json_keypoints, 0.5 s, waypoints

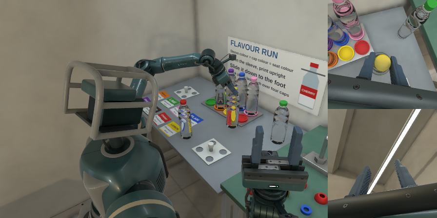R 332 -297 504, 1 1 100, 91 -42 0, 50. L 578 307 240, 55 -14 -82, -26 -96 -1, 30. Base. Camera 91 -574 788, 14 84 -53, 96 -24 -13
{"right": {"points": [331.2, -298.4, 384.3, 300.1, -282.1, 504.3, 363.6, -311.8, 504.3]}, "left": {"points": [511.7, 323.6, 339.0, 571.0, 282.5, 239.9, 584.1, 330.6, 240.3]}, "base": [0.0, 0.0, 0.000]}

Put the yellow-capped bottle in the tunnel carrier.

{"right": {"points": [330.8, -298.6, 384.0, 299.7, -282.3, 504.0, 363.2, -312.0, 504.0]}, "left": {"points": [556.2, 420.7, 341.5, 619.0, 392.7, 242.7, 624.4, 412.0, 242.7]}, "base": [0.0, 0.1, 0.000]}
